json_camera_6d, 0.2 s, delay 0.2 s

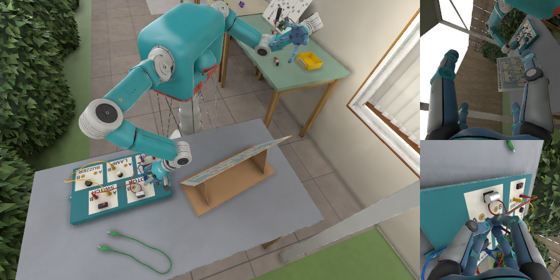R -254 167 863, -70 55 46, -64 -76 -7, 2, tips 0 -2 121, 12 0 121, 0 13 121, -7 0 123. L 327 -401 871, -68 62 -40, -66 -27 70, 126, tips 0 73 123, 73 0 123, 0 -73 123, -73 0 123. Base. Camera 880, 3 -60 -80
{"right": {"position": [-0.254, 0.167, 0.863], "rotation": [-0.309, 0.344, -0.887, -0.642, -0.763, -0.072], "gripper": 0.002, "thumb": [0.000, -0.002, 0.121], "index": [0.012, 0.000, 0.121], "middle": [0.000, 0.013, 0.121], "ring": [-0.007, 0.000, 0.123]}, "left": {"position": [0.327, -0.401, 0.871], "rotation": [-0.328, -0.737, -0.591, -0.660, -0.268, 0.702], "gripper": 0.126, "thumb": [0.000, 0.073, 0.123], "index": [0.073, 0.000, 0.123], "middle": [0.000, -0.073, 0.123], "ring": [-0.073, 0.000, 0.123]}, "base": [0.000, 0.000, 0.000]}

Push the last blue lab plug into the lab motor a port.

{"right": {"position": [-0.254, 0.167, 0.863], "rotation": [-0.309, 0.345, -0.886, -0.643, -0.762, -0.073], "gripper": 0.000, "thumb": [0.000, 0.012, 0.111], "index": [-0.008, 0.002, 0.108], "middle": [-0.001, -0.009, 0.107], "ring": [0.018, 0.000, 0.104]}, "left": {"position": [0.327, -0.401, 0.871], "rotation": [-0.328, -0.737, -0.590, -0.660, -0.268, 0.702], "gripper": 0.126, "thumb": [0.000, 0.073, 0.123], "index": [0.073, 0.000, 0.123], "middle": [0.000, -0.073, 0.123], "ring": [-0.073, 0.000, 0.123]}, "base": [0.000, 0.000, 0.000]}
